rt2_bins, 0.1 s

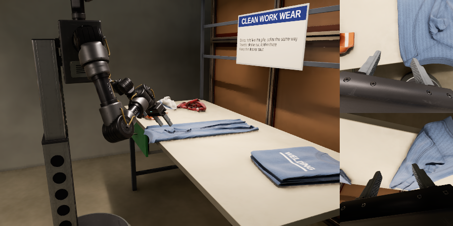R 427 -147 936, 57 0 -82, -33 92 -22, 70. L 405 163 935, 57 1 -82, -31 -92 -22, 70. Base. Camera -22 -1445 1340, 33 91 -24, 94 -35 -1

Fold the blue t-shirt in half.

0 128 128 128 128 128 128 92 128 128 128 128 128 128 93 119 128 128
